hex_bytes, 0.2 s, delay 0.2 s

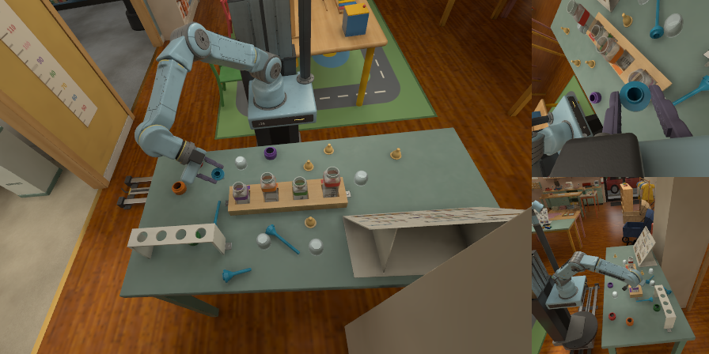R -225 606 458, 74 66 -10, -44 37 -82, 37. Base. Camera 806, -11 82 56, 99 13 0

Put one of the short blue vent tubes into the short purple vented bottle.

8437AB8A17C08EF5F88CA800800800
